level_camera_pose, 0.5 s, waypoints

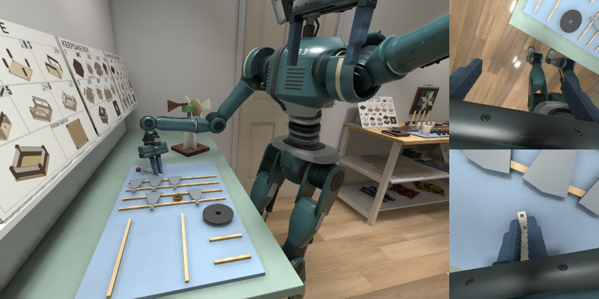R -273 403 801, 18 97 -18, -67 -1 -74, 10. L 164 -33 395, 0 100 1, -48 -1 87, 110. Base. Camera 1209, 1 34 94, 100 -4 0
R432601450518597482433499426010 L541492349500600501452499587110 B500500500

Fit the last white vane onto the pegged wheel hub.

R432597450518597482433499426000
